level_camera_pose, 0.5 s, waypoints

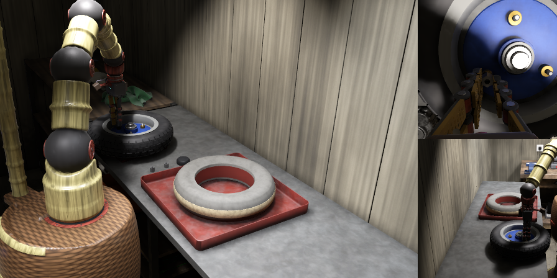R -365 739 1763, 0 100 0, 59 0 -81, 16. Base. Camera 849, 1 42 91, 100 -3 0
R409685691500600500559500419016 B500500500

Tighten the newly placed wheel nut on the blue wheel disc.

R409685691500600500490500401000
